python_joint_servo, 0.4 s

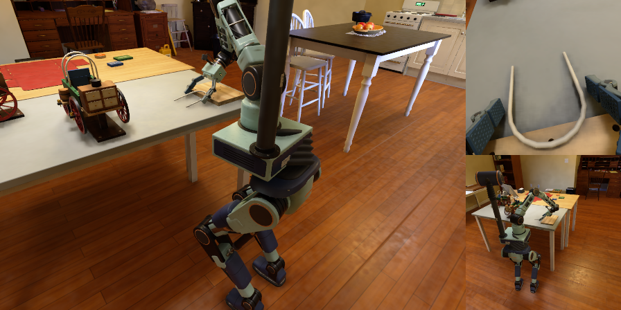R joints 22 52 -27 90 58 89 26, 484 -138 837, 11 76 -64, 99 -15 0, 122. Torso joints 270. Base. Camera -427 736 1320, 51 -67 -54, -78 -63 3
arm.servo_j([0.376, 0.905, -0.463, 1.578, 1.011, 1.546, 0.453])
arm.gripper.move(0.122)
torso.move(0.270)
base.move(0.000, 0.000, 0.000)

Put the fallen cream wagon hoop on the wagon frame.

arm.servo_j([0.375, 0.901, -0.463, 1.583, 1.013, 1.539, 0.447])
arm.gripper.move(0.092)
